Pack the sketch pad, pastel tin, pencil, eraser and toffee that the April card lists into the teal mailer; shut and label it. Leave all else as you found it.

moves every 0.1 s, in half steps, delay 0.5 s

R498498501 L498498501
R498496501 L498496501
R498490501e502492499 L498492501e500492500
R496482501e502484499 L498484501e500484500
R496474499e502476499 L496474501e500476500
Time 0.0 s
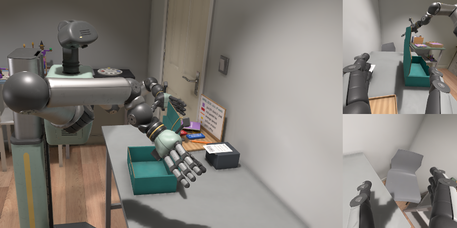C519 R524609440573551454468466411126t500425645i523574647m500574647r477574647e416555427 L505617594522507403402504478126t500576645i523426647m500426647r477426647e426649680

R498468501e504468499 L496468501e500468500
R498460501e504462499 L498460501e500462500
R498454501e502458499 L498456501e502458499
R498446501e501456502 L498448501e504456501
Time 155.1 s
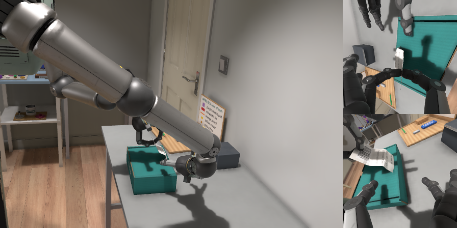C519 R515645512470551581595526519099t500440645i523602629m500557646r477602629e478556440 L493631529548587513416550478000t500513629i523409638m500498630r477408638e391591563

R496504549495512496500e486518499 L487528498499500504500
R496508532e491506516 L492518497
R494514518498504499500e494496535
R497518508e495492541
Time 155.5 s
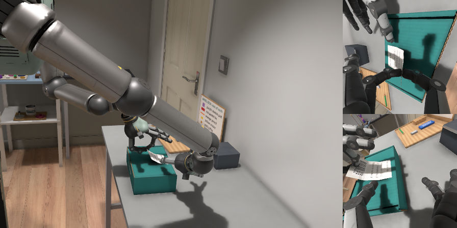C519 R515646519476553581596525512099t500440645i523602629m500557646r477602629e476558443 L487639527547587513416549478000t500513629i523409638m500498630r477408638e383592560

R496516502e494492538
Re496494522 L497498500
hold
R494488498e502506477
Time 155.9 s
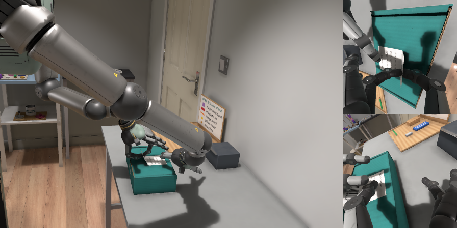C519 R515648528482556581597523506099t500440645i523602629m500557646r477602629e473560446 L485644526545588512415547478000t500513629i523409638m500498630r477408638e381593557

R490478497500498500500e505512454
R481482496503492500500e505506476
R468498496503488502500
R474510501
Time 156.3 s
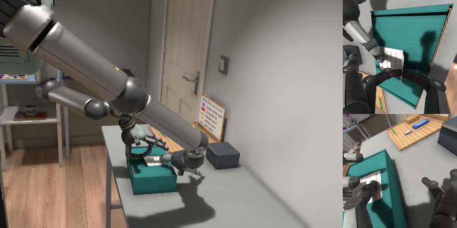C519 R515651529483556581597523505100t500440645i523602629m500557646r477602629e473559451 L485644526545588512415547478000t500513629i523409638m500498630r477408638e381593557

R490514500
R495508496500498500500e494498521
R497500498
hold
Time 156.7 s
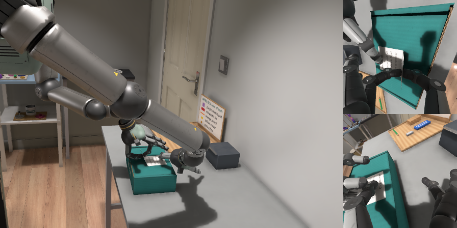C519 R513649529479555581597523509100t500440645i523602629m500557646r477602629e473560447 L485644526545588512415547478000t500513629i523409638m500498630r477408638e381593557

hold
R495502496498504499500e500504487
R495504494496506499500e499510474
R495506494494506498500e500514467
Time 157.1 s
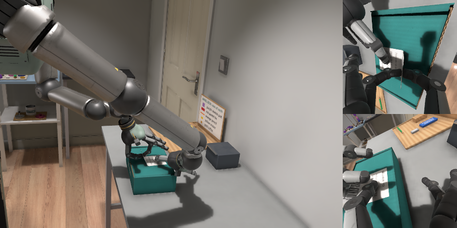C519 R511651529477554581596524512100t500440645i523602629m500557646r477602629e472559451 L485644527545588512415547478000t500513629i523409638m500498630r477408638e381593557

R496506492495504496500e497516468
Rt500502500e497512480
hold
Rt500503500
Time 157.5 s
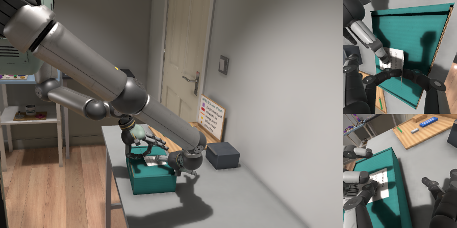C519 R511651529478555581596525510100t500439645i523602629m500557646r477602629e473560449 L485644527545588512415547478000t500513629i523409638m500498630r477408638e381593557

Rt500503501
hold
Rt500504501 Lm500502499
Lt500499500m500501500
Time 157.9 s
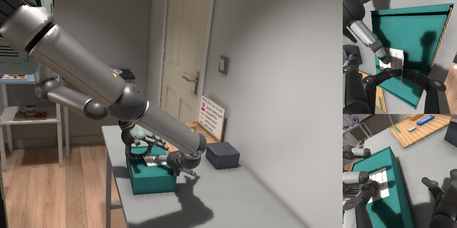C519 R511651529480556580597525507101t500439644i523602629m500557646r477602629e472562444 L485644527545588512415547478000t500513629i523409638m500498630r477408638e381593557

R496506495498500496500 Lt500501500m500499500
Rt500505501
Lt500502500m500499500
Lm500498500
Lt500504500m500496500
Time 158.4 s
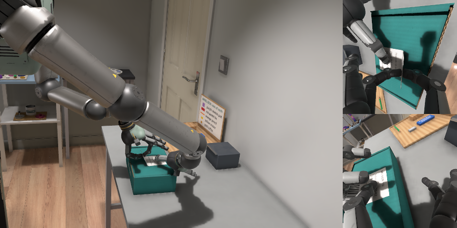C519 R511651529480556580596525507101t500439644i523602629m500557646r477602629e472562444 L485644527545588512415547478000t500513629i523409638m500497630r477408638e381593557

Rt500506501 Lt500508500i500496497m500491500r500496498
Lt500510500i500492494m500489500r500493495
Lt500509500i500491493r500492494
Lt500507499i500492494r500493494
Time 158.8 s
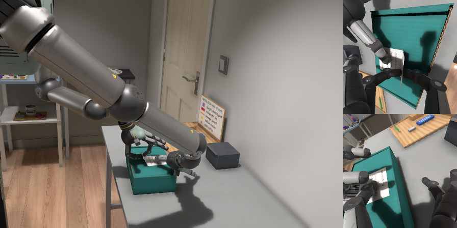C519 R511651529480556580596525507101t500439645i523602629m500557646r477602629e472562444 L485644527545588512415547478000t500514629i523409638m500496630r477408638e381593557

Lt500504499i500495496
Lt500502500i500497497r500497497
Rt500507502 L490496497t500500499
L482494494499500502500t500499500i500499499
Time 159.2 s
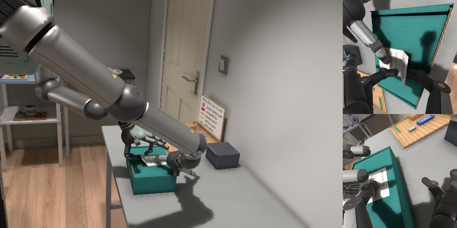C519 R511651529480556580596526507100t500439645i523602629m500557646r477602629e472562444 L485644527545588512415547478018t500522629i523403634m500487630r477403634e381593557

L476492492t500497499i500496496
L473492492t500496498i500496496
Rt500510501 L475492494i500496496
Rt500510501 L479494494t500496500i500497498
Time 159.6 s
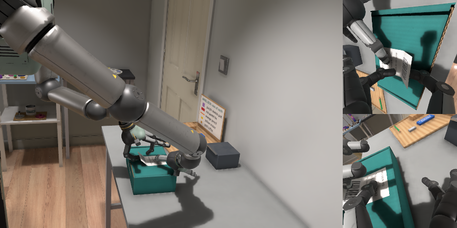C519 R511651529480556580596526507101t500439645i523602629m500557646r477602629e472562444 L485644527546588512415547478024t500526630i523400632m500484630r477398630e381593557

Rt500510501 L481496496t500496500i500498498e500498507
L484496495i500497497e499498504
Rt500510501 L490498497t500496500
L496498499
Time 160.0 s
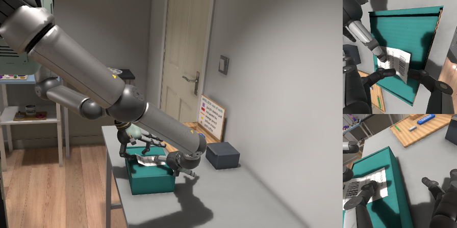C519 R510652528480556580596525507101t500439645i523602629m500557646r477602629e472562444 L480643525545588512414547478021t500523628i523400632m500484630r477398629e380592560

Rt500511501
hold
hold
hold
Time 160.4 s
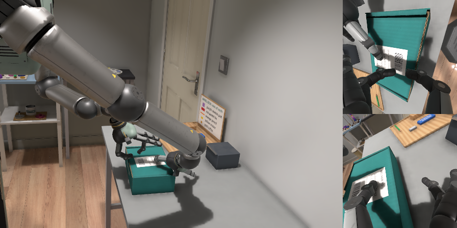C519 R510652528479556580596526507101t500439645i523602629m500557646r477602629e472562444 L477643524545589512414547478018t500520629i523398630m500484630r477398629e379592562

Rt500511501 L501500498
L503500500
hold
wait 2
R501494498 L492492511501500498500t500504500m500496500
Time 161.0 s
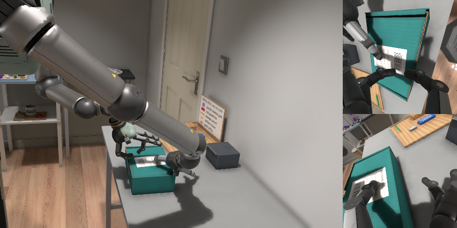C519 R510651528479556580596526507100t500440645i523602629m500557646r477602629e472562444 L477643524545589512414546478016t500518629i523397629m500484630r477398629e379592562

R500484497 L482484527502500494500t500507500m500492500
R492478494499502492500 L474476545502500491500t500511501m500489500
R480474493499504484500t500501500 L463470560503500490500t500512501m500488500
R468478486500508477500t500493499e435562407 L457464568502500487500t500513503m500488503
R459482485499510474500t500492499e421562419 L456462572504502485500t500513507m500488507
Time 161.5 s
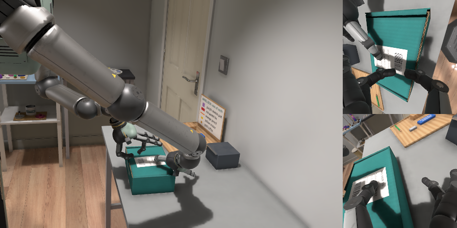C519 R510651528479557580596526507099t500441645i523602629m500557646r477602629e472563442 L477643525545588512414547478016t500518629i523397629m500484630r477398629e379591563

R464492485500508477500t500493499e436544442 L454464575504502485500t500513511m500490510
R476500492499504484500 L457464578504500485500t500512513m500488513
R490510497500502493500 L460464577504500485500t500512510m500488510e433430573
R497516500 L460464577505500486500t500512506m500488506
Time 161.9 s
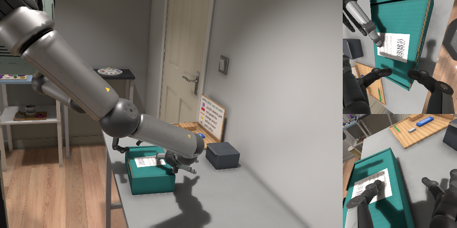C519 R508647527486559580598518504091t500449646i523602629m500557646r477602629e464573424 L471637536551585513418553479037t500528629i523397629m500473631r477398629e365587572

R499512502t500499500 L462466571504500488500t500510502m500491502
R496504499 L463470562503500490500
R494492498500500497500 L473476547502500491500
R491480498499502494500 L482484531502500494500
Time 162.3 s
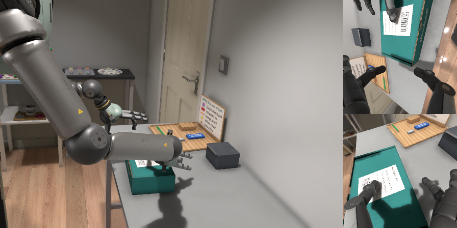C519 R501646525498561579600503499098t500442645i523602629m500557646r477602629e454580415 L462628553560578515424562481067t500543641i523397629m500458643r477398629e347574586

R479474492498506489500 L490490513
R463478482497512480500 L496496502501500498500
R459486482497514478500
R466494485498512483500
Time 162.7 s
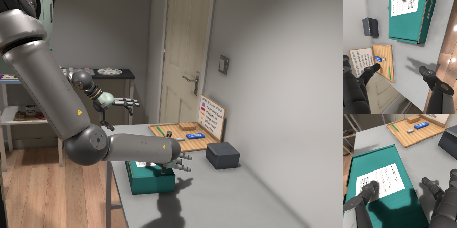C519 R501648525498560580600504499099t500440645i523602629m500557646r477602629e453580415 L454622568567573516429569483089t500555645i523397629m500447647r477398629e340556601

R480508493499506492500
R494518498500502497500
R500514500
L500498497
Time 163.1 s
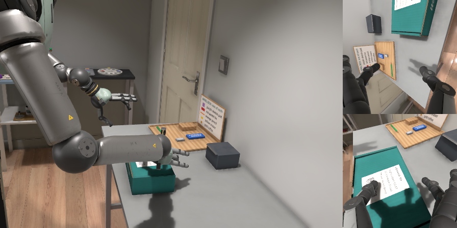C519 R497644524507561579600496494099t500440645i523602629m500557646r477602629e446583408 L453620571569571516431570483090t500555645i523397629m500447647r477398629e339553604

hold
hold
hold
hold
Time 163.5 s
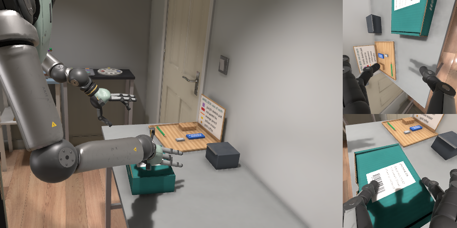C519 R493645522516561577599488489100t500440645i523602629m500557646r477602629e439585404 L452620571569571517431571484090t500555645i523397629m500447647r477398629e339553603

R500488497m500501500
R498472496t500496500m500505500
R499458492t500495500
R498456479501502498500
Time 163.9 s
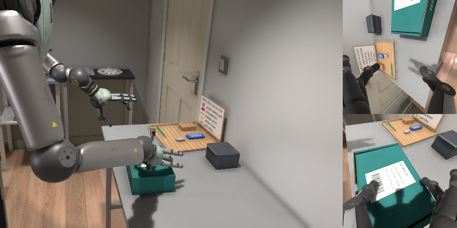C519 R493645522516561578599488489100t500440645i523602629m500557646r477602629e439585404 L452620570569571517431571484090t500555645i523397629m500447647r477398629e339553603

R499460454501508498500m500502500
R501466431500512500500
R502468417500514500500e477476430
R504468411501516498500e475468424
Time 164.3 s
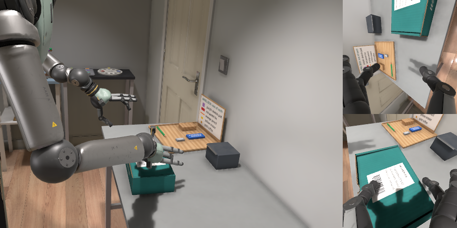C519 R493640521516561577599488489105t500438645i523602629m500561647r477602629e439584402 L452620571568571517431570484090t500555645i523397629m500447647r477398629e339553603

R504470408501516498500
R503470410500514500500
R501470416500514500500
R502472424500514500500
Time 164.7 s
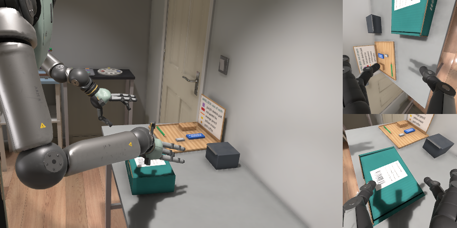C519 R494632508523561576597488480110t500435645i523602629m500563647r477602629e435581389 L452620571569571517431571484090t500555645i523397629m500447647r477398629e339553603

R501480441500510500500
R501488461501506498500
R500494483
hold
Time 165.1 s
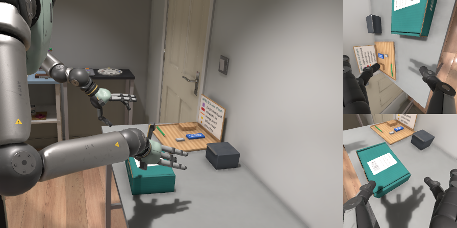C519 R495626488532561572594488469110t500435645i523602629m500563647r477602629e428572373 L452620570568571517431570484090t500555645i523397629m500447647r477398629e339553603

hold
hold
hold
hold
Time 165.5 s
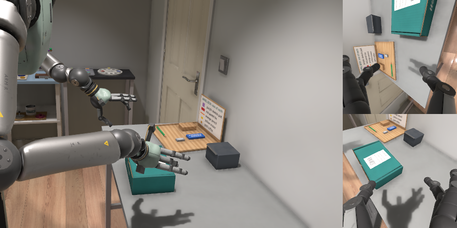C519 R496623479536561571592487464110t500435645i523602629m500563647r477602629e425567366 L452620570568571517431570484090t500555645i523397629m500447647r477398629e339553603

R498500499
R500500497
hold
R498500499
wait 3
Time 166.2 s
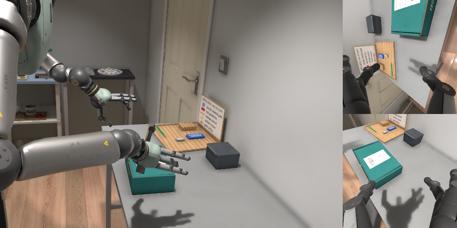C519 R496623479536561571592487464110t500435645i523602629m500563647r477602629e425567367 L452620570568571517431570484090t500555645i523397629m500447647r477398629e339553603

hold
hold
hold
hold
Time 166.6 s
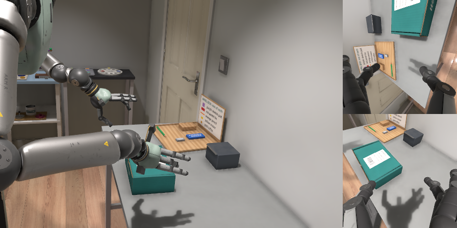C519 R496624478536561571592487464110t500435645i523602629m500563647r477602629e425567367 L452620570568571517431570484090t500555645i523397629m500447647r477398629e339553603

hold
hold
hold
hold
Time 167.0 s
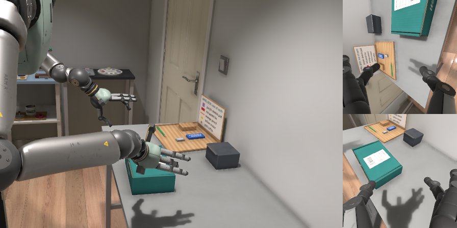C519 R496624479536561571592487464110t500435645i523602629m500563647r477602629e425567367 L452620570568571517431570484090t500555645i523397629m500447647r477398629e339553603

done
